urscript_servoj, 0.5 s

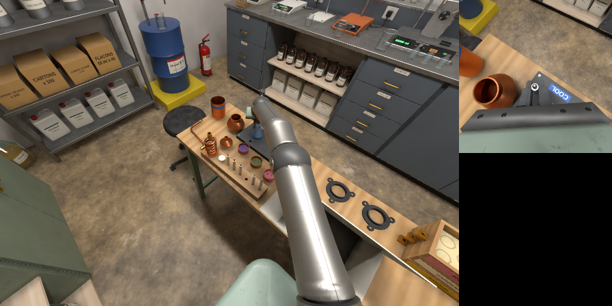R joints -51 76 -3 37 -4 32 14, 603 641 83, 43 39 -82, 65 -76 -3, 11. Torso joints 542. Base. Head 46 53. Camera -15 203 765, 42 43 -80, 71 -70 0
servoj([-0.8833, 1.3246, -0.0459, 0.6406, -0.0733, 0.5664, 0.2405])
rq_move(229)
set_torso([0.542])
set_base([0.000, 0.000, 0.0000])
set_head([0.7963, 0.9214])

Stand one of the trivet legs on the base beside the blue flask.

servoj([-0.8903, 1.3082, -0.0508, 0.6755, -0.0752, 0.5483, 0.2491])
rq_move(255)
